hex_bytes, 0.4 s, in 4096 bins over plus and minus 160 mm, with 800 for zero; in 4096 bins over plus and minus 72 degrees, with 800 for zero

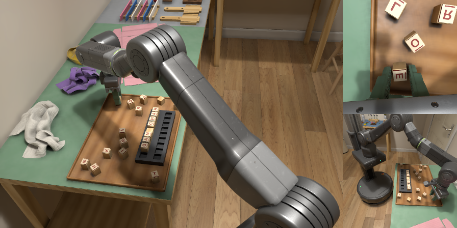R -235 718 851, 0 100 0, 3 0 -100, 28. Base. Camera 1552, -4 69 72, 100 5 0

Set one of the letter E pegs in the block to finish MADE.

8027FE7207FF8017F9FFF800800800
